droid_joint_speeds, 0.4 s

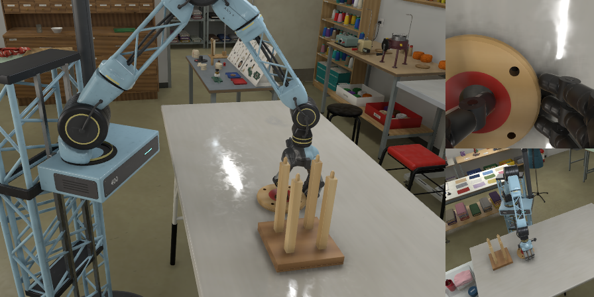R joints -28 37 -8 108 8 35 -15, 656 241 974, 2 1 -100, 87 50 2, 56, tips 0 -42 176, 30 31 178, 0 38 178, -30 31 179. Torso joints 585. Camera 777 -945 1683, -27 86 -43, 95 32 3

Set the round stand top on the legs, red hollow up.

[0.00, -0.03, 0.00, 0.00, -0.01, 0.03, 0.00, 0.76, 0.000, 0.040, -0.013, 0.000, -0.027, -0.008, 0.000, -0.023, -0.005, 0.000, -0.026, -0.008, 0.000]
